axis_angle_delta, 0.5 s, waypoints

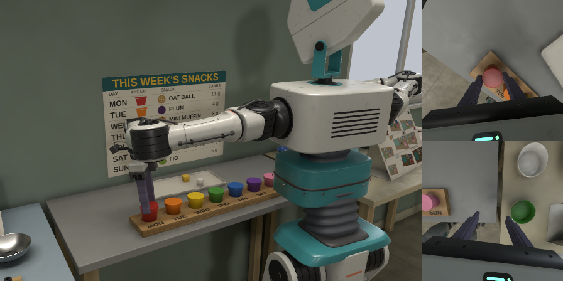R 361 -280 127, 0 0 -100, 0 -100 0, 75. L 285 482 73, -6 -10 -99, 87 -50 0, 58. Base. Camera -777 772 633, 86 -41 -30, -43 -90 2

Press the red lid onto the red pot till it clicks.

right position: 0.0 0.0 0.0
left position: 0.0 0.0 -1.3; rotation: 0.84 -0.54 0.00 6.8; gripper: 4.8
base: 0.0 0.0 0.0
